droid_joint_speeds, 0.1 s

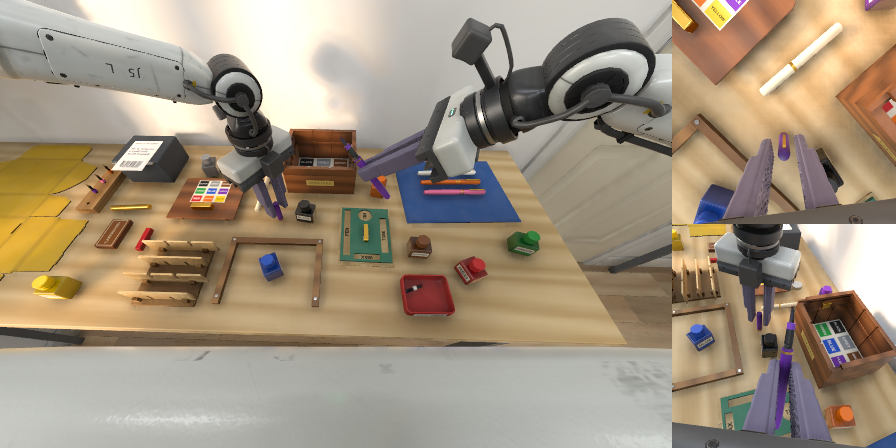R joints 87 57 -78 125 -89 54 4, 441 -58 182, 30 64 -71, 90 -43 0, 12. L joints 115 27 -125 99 -70 65 115, 463 137 48, 0 0 -100, 81 -59 0, 26. Torso joints 297. Base. Head 0 56. Camera 141 0 454, 56 0 -83, 0 -100 0

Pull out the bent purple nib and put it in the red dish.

[0.00, 0.00, 0.00, 0.00, 0.00, 0.00, 0.00, 1.00, 0.09, 0.03, 0.05, 0.01, 0.07, 0.10, -0.02, 0.80, 0.000, 0.000, 0.000, 0.00, 0.00, 0.00]
